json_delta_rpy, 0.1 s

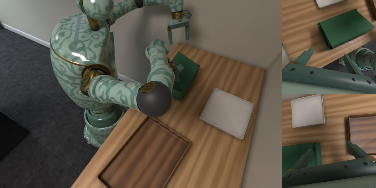R 426 -221 181, 35 -26 -90, -59 -81 0, 110. L 552 123 189, 9 -41 -91, -98 -22 0, 97. Base. Camera 237 -678 794, 5 59 -81, 99 -13 -4

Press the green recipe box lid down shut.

{"left": {"position": {"x": -9.5, "y": -8.5, "z": 0.4}, "rotation": {"roll": -0.1, "pitch": -0.2, "yaw": -4.1}}}
